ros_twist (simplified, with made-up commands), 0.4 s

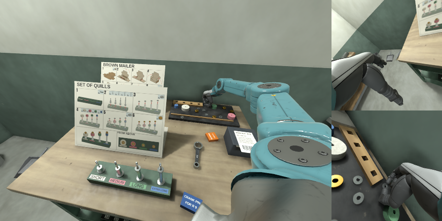R 454 -761 834, 0 0 -100, 83 -56 0, 7, tips 17 30 107, 18 60 109, 6 43 74. L 516 236 1001, 0 0 -100, -100 0 0, 96, tips 15 12 123, 21 -106 124, 4 -106 125. Base. Head -46 36. Camera 158 -62 1307, 56 -58 -59, -72 -70 0

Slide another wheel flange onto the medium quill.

right_twist: {linear: {x: -0.001, y: 0.001, z: 0.046}, angular: {x: 0.00, y: 0.00, z: 0.09}}
right_gripper: {position: 0.000}
right_thumb: {thumb_x: 0.001, thumb_y: 0.006, thumb_z: -0.004}
right_index: {index_x: 0.003, index_y: -0.006, index_z: -0.004}
right_middle: {middle_x: 0.000, middle_y: 0.000, middle_z: -0.012}
left_twist: {linear: {x: 0.000, y: 0.000, z: 0.000}, angular: {x: 0.00, y: 0.00, z: 0.00}}
left_gripper: {position: 0.096}
left_thumb: {thumb_x: 0.000, thumb_y: 0.000, thumb_z: 0.000}
left_index: {index_x: 0.000, index_y: 0.000, index_z: 0.000}
left_middle: {middle_x: 0.000, middle_y: 0.000, middle_z: 0.000}
cmd_vel: {linear: {x: 0.000, y: 0.000}, angular: {z: 0.000}}
head: {pan: 0.00, tilt: 0.00}
